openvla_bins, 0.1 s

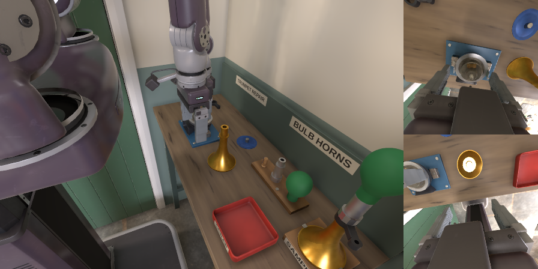R -22 -23 529, 1 77 63, 38 58 -72, 94. L -3 -93 716, 1 78 63, 37 58 -72, 94. Base. Camera 474, 0 -78 -63

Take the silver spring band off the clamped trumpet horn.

128 128 128 128 128 128 255 128 129 127 128 128 128 255 128 128 128
